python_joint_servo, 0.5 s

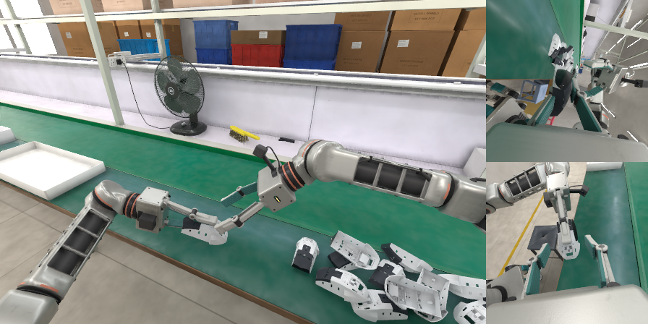R joints 73 58 -66 117 107 -55 1, 577 -138 196, 32 72 -61, 91 -41 0, 82. L joints 63 -2 -31 48 -117 114 -28, 594 -97 158, -41 -88 -24, -9 -23 97, 14. Torso joints 222. Camera 167 -32 582, 82 -30 -49, -35 -94 0
right.servo_j([1.281, 1.019, -1.143, 2.046, 1.860, -0.967, 0.013])
right.gripper.move(0.082)
left.servo_j([1.093, -0.037, -0.539, 0.836, -2.048, 1.989, -0.497])
left.gripper.move(0.014)
torso.move(0.222)

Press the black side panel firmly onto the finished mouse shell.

right.servo_j([1.239, 0.897, -1.174, 1.962, 1.764, -0.927, -0.009])
left.servo_j([1.093, -0.037, -0.538, 0.837, -2.047, 1.990, -0.496])
left.gripper.move(0.000)
